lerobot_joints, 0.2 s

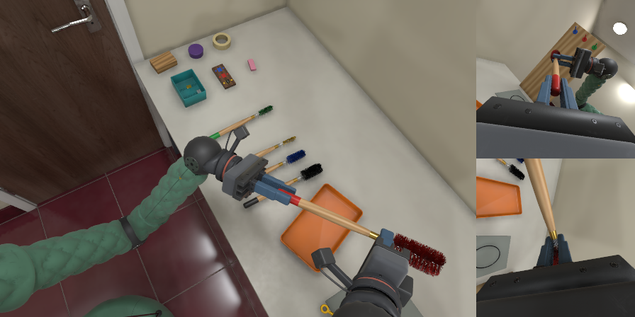R joints 75 33 -56 116 -135 80 -58, 816 -8 404, 76 36 -53, 36 45 82, 10. L joints 24 12 3 127 -103 60 5, 716 147 366, 53 -83 20, -78 -37 51, 17. Torso joints 586. Camera 529 38 927, 22 36 -91, 89 -45 4
{"right_j1.pos": 74.8, "right_j2.pos": 32.6, "right_j3.pos": -55.7, "right_j4.pos": 116.4, "right_j5.pos": -135.1, "right_j6.pos": 79.6, "right_j7.pos": -58.2, "right_grip.pos": 10, "left_j1.pos": 23.8, "left_j2.pos": 11.7, "left_j3.pos": 2.7, "left_j4.pos": 126.6, "left_j5.pos": -103.3, "left_j6.pos": 59.6, "left_j7.pos": 5.4, "left_grip.pos": 16, "t1.pos": 586.0}

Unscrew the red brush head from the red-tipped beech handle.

{"right_j1.pos": 69.9, "right_j2.pos": 34.6, "right_j3.pos": -54.2, "right_j4.pos": 119.3, "right_j5.pos": -143.5, "right_j6.pos": 69.1, "right_j7.pos": -57.1, "right_grip.pos": 0, "left_j1.pos": 23.5, "left_j2.pos": 9.4, "left_j3.pos": 3.9, "left_j4.pos": 126.7, "left_j5.pos": -103.7, "left_j6.pos": 61.0, "left_j7.pos": 19.9, "left_grip.pos": 0, "t1.pos": 586.7}
